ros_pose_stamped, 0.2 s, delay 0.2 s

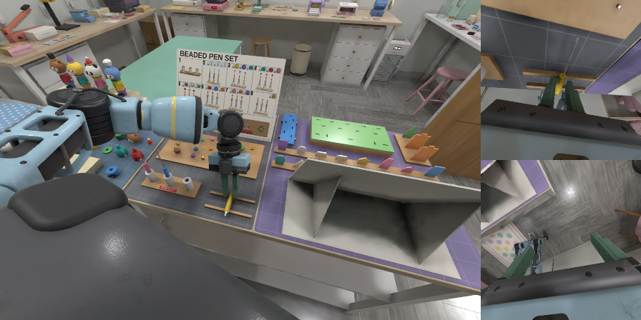R 389 -467 352, 0 0 -100, 0 -100 0, 110. L 437 219 24, -42 -26 -87, 28 -95 15, 19. Base. Head 30 48. Camera 184 39 514, 58 33 -74, 50 -87 0
right_pose: {position: {x: 0.3895, y: -0.4671, z: 0.3521}, orientation: {x: -1.000, y: 0.000, z: 0.000, w: 0.000}}
right_gripper: {position: 0.1100}
left_pose: {position: {x: 0.4374, y: 0.2187, z: 0.0236}, orientation: {x: 0.959, y: 0.119, z: -0.233, w: 0.106}}
left_gripper: {position: 0.0194}
base: {forward: 0.0000, left: 0.0000, turn_left: 0.000}
head: {pan: 0.521, tilt: 0.839}

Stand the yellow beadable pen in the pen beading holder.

right_pose: {position: {x: 0.3895, y: -0.4671, z: 0.3520}, orientation: {x: -1.000, y: 0.000, z: 0.000, w: 0.000}}
left_pose: {position: {x: 0.4374, y: 0.2187, z: 0.0213}, orientation: {x: 0.959, y: 0.119, z: -0.233, w: 0.106}}
left_gripper: {position: 0.0085}
base: {forward: 0.0000, left: 0.0001, turn_left: 0.000}
head: {pan: 0.519, tilt: 0.839}
